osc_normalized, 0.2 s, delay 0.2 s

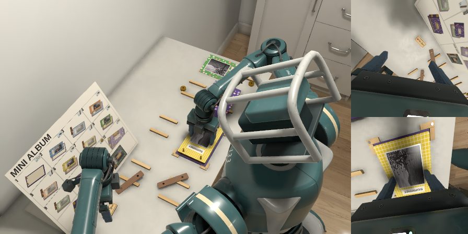R 363 -114 31, 0 1 -100, -96 -29 0, 75. L 331 330 185, -1 0 -100, 80 -60 -1, 110. Base. Camera -154 524 1149, 46 -44 -77, -70 -71 0

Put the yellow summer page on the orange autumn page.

[-0.001, 0.000, -0.004, 0.000, 0.000, 0.000, -0.54, 0.022, -0.022, -0.012, 0.000, 0.000, 0.028, -0.27, 0.000, 0.000, 0.000]
